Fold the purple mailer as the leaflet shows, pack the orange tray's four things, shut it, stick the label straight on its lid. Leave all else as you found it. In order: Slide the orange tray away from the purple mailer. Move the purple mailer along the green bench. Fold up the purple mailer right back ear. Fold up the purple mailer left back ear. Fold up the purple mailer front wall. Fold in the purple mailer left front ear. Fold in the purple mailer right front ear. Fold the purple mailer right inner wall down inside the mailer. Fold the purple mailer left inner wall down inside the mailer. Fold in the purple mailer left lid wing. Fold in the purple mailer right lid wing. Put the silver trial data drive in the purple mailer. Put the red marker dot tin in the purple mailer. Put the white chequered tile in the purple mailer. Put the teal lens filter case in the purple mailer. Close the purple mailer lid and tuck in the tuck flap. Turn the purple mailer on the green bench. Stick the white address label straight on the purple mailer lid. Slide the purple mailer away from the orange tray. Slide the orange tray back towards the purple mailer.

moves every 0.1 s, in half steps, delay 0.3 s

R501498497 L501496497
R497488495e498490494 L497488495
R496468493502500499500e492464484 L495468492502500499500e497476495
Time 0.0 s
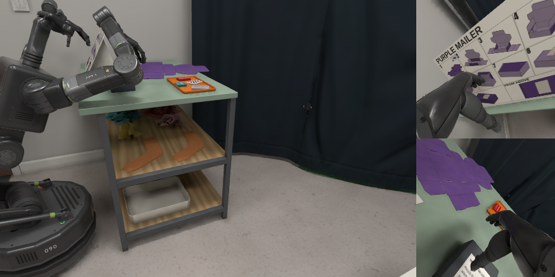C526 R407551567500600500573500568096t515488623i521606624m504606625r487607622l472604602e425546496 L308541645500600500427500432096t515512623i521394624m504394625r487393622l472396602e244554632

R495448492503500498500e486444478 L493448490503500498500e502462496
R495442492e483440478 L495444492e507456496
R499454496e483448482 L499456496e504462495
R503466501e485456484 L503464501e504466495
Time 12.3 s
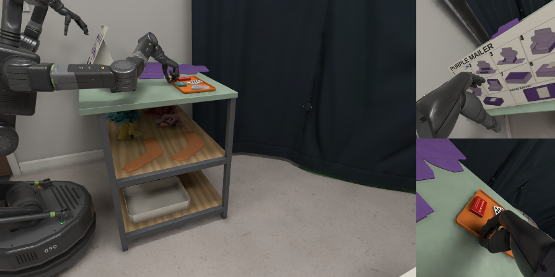C526 R454576579501600501591499541001t515537625i524554626m507553625r490540566l478539559e421551492 L308525646500600500427500432096t515512623i521394624m504394625r487393622l472396602e244539629

Rt504532483i497486493r500500497
Rt504532483r500500497l501500498
R498504497i495487494m496486492l501501498
R498504482498490501500r500500497l500500498
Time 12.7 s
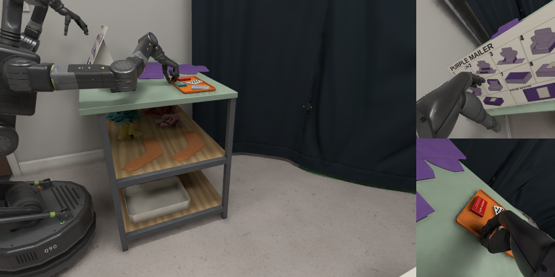C526 R454576579501600501591499541000t515540624i524552624m508552624r490540564l479539557e421551492 L308525646500600500427500432096t515512623i521394624m504394625r487393622l472396602e244539629

R498504461498478501500r500500497l500500498e513504451
R499504443498470501500
R501504440498468501500r499501497l500501498
R501504440499468503500
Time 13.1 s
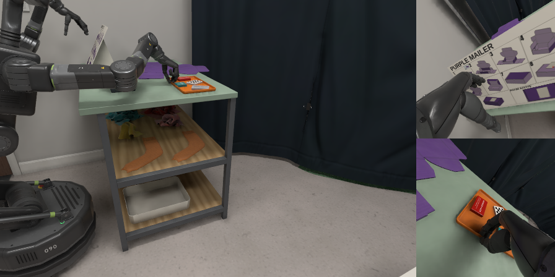C526 R453576578501600501590499543000t516541624i524552625m507553624r491540561l479540555e422552491 L308525646500600500427500432096t515512623i521394624m504394625r487393622l472396602e244539629

R499504441499468503500
R502504441498468501500r500501499l500501499
R504504440498466501500
R504504440498466501500
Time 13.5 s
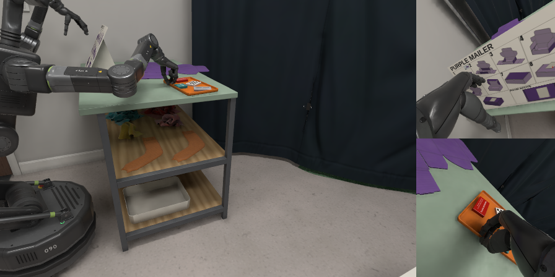C526 R453576565500600501577499564000t516540624i525553625m506552624r490540557l479540552e425554473 L308525645500600500427500432096t515512623i521394624m504394625r487393622l472396602e244539629

R504504440498468501500t502532483r500502499
R505504439498468501500
R506504441500468500500
R503504457500476500500
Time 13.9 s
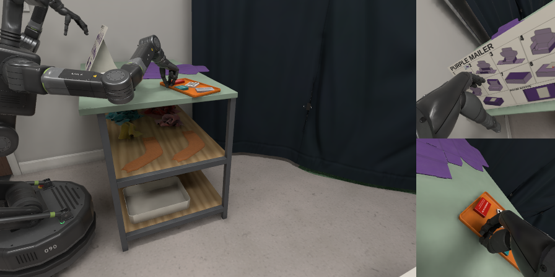C526 R454576555500600500562499578000t517540624i525553625m506551624r490541557l478541551e424555463 L308525645500600500427500432096t515512623i521394624m504394625r487393622l472396602e244539629

R500504478498488501500
hold
Rt500532483i495485493m499488493
hold
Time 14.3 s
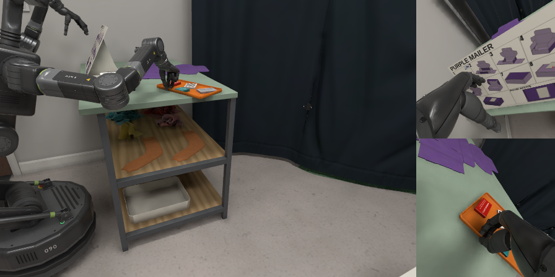C526 R455576544501600501545499589000t517540624i525553625m506551624r490543556l478541551e423556452 L308525645500600500427500432096t515512623i521394624m504394625r487393622l472396602e244539629

R502504484498490501500
R505504468498476501500i497484492m497489493
R507504457500470500500e492496469
R507504452500468500500
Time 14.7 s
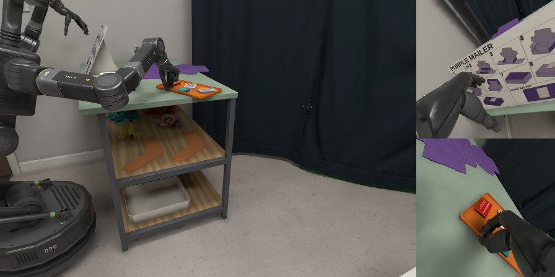C526 R455576544500600501544499590000t517540624i523554625m508551624r490543556l478541551e423556452 L308525645500600500427500432096t515512623i521394624m504394625r487393622l472396602e244539629

R505504453497468499500
R506504455498468501500
R507504457498468501500t500531484i501483493
R507504457500466500500
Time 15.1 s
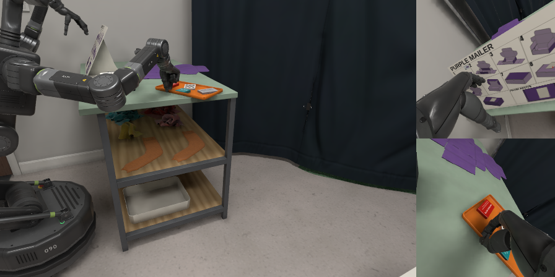C526 R456576537500600501526499597000t516541624i518553624m507551624r490543556l478541551e421555447 L308525645500600500427500432096t515512623i521394624m504394625r487393622l472396602e244539629

R506504458500466500500
R506506458497466499500t495532483i495486493m497492495
R504506459497466499500i494487494m498494497
R505506461498466501500
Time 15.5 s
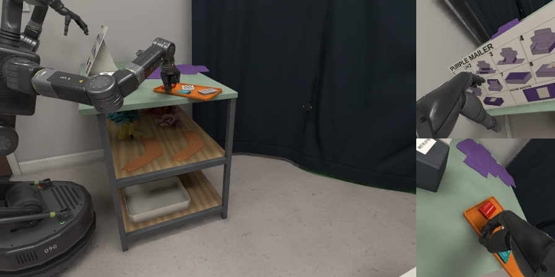C526 R457576529500600501503499600000t520540624i525554625m508549623r490543556l478541551e420555443 L308525645500600500427500432096t515512623i521394624m504394625r487393622l472396602e244539629

R504506459498468501500t495530484i497483493
R502506460497466499500
R501506461497466499500t493530483
R499506462497466499500
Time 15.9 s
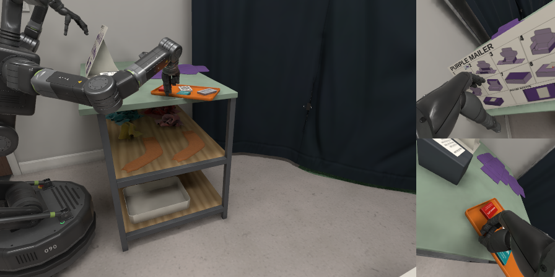C526 R458576521500600501480499598000t519541624i524556626m506549623r490543556l478541551e420556443 L308525645500600500427500432096t515512623i521394624m504394625r487393622l472396602e244539629

R497506463498466501500
R496506464498466501500t491531483m499495497
R495506474497474499500
Rt490531483m499496498
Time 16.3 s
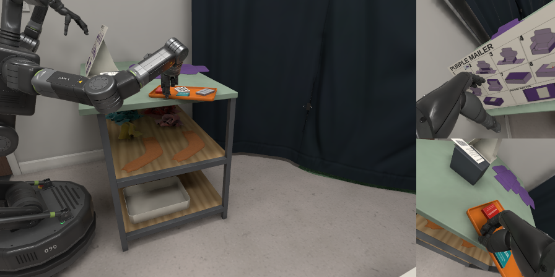C526 R459576513500600501456499590000t520541624i524556626m507548622r490543556l478541551e420555444 L308525645500600500427500432096t515512623i521394624m504394625r487393622l472396602e244539629

hold
hold
R498504497t495521490i498488495m500498499
Rt498505498i500497499m500499500
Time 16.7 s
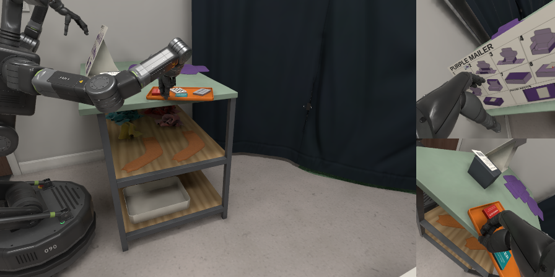C526 R458576509500600501444499583000t520541624i524556626m506547622r490543556l478541551e421555444 L308525645500600500427500432096t515512623i521394624m504394625r487393622l472396602e244539629

Rt500499500i500501500m500501500
R498498497t499499500i500502500m500502500
R499474496t499499500i500503500m500503500
R497450499500500500500t499501500i500501500m500501500e506476513
R487454513500512500500t499497500i500503500m500504500
R479478523500522500500t497490500i500508500m501513502r500500503l500499502
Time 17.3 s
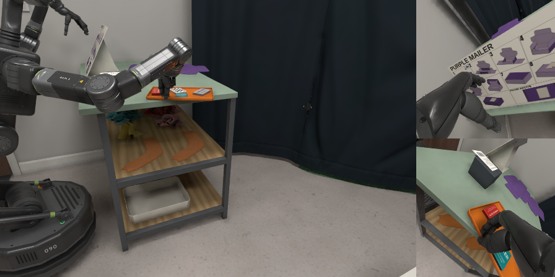C526 R458576509500600500444500583000t522539624i524557626m506548622r490543556l478541551e421555445 L308525645500600500427500432096t515512623i521394624m504394625r487393622l472396602e244539629

R475494528500528500500t496484500i500513500m500519502r500499504l500498505
R477496530500530500500t496481500i500516499m500522502r500498507l500499504
R477496530500530500500t497481500i500517500m500521501
R475496531502530499500t498481500i500517500m500520501r500500503l501500502
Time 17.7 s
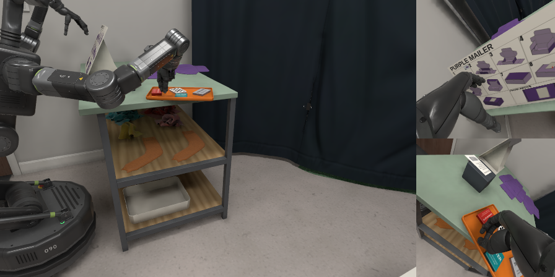C526 R456568511500600500451500587007t520536624i524562626m506554623r490543557l478541552e421552445 L308525645500600500427500432096t515512623i521394624m504394625r487393622l472396602e244539629

R474496529502530499500t499481500i500518500m500519500r500500502
R475496528500530500500t499482500i500517500m500518500r500500502l500500502
R477496530501528502500t500485500i500517499m500518500l500500502
R477496530503528501500t500487498i500511498m500514500
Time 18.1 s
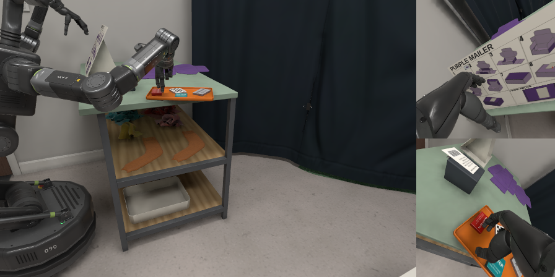C526 R452568518500600500471500596054t516513624i524583626m507581625r490541563l478540556e420553441 L308525645500600500427500432096t515512623i521394624m504394625r487393622l472396602e244539629

R477496530502528499500r500499501
R477496527500528500500t500496499l500500501
R485496517500518500500
Rl500499501
